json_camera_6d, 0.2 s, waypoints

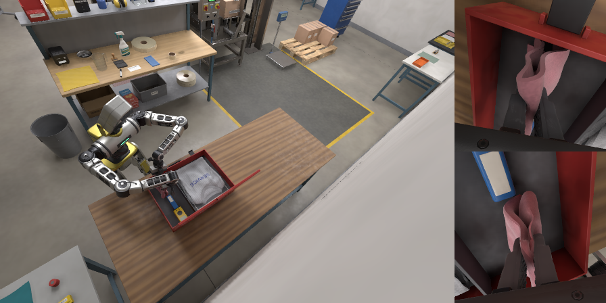R -446 261 1491, -48 48 74, -71 27 -64, 10. L -501 200 1526, -16 83 53, 72 -27 64, 10. Base. Camera 1512, 13 -59 -80
{"right": {"position": [-0.446, 0.261, 1.491], "rotation": [0.506, 0.837, -0.209, -0.715, 0.271, -0.645], "gripper": 0.010}, "left": {"position": [-0.501, 0.200, 1.526], "rotation": [-0.678, -0.483, 0.555, 0.717, -0.268, 0.643], "gripper": 0.010}, "base": [0.000, 0.000, 0.000]}

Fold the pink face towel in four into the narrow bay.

{"right": {"position": [-0.438, 0.262, 1.505], "rotation": [0.502, 0.835, -0.223, -0.704, 0.246, -0.666], "gripper": 0.006}, "left": {"position": [-0.493, 0.201, 1.540], "rotation": [-0.684, -0.482, 0.548, 0.706, -0.247, 0.664], "gripper": 0.005}, "base": [0.000, 0.000, 0.000]}
